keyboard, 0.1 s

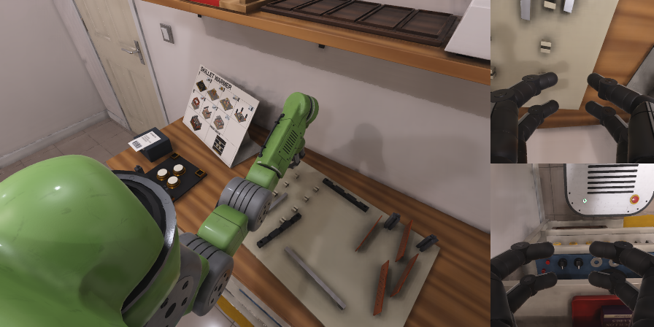R 237 831 -92, 1 100 0, -78 0 63, 34, tips 19 -25 130, 18 25 131, -18 25 131, -18 -25 130. L 146 597 604, -2 98 22, -81 -15 56, 32, tips 18 24 147, 18 -24 146, -18 -24 146, -18 24 146. Base. Head 39 46. Camera 1598, 0 72 70, 100 0 0

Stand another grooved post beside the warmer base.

L> d23 s7 i1
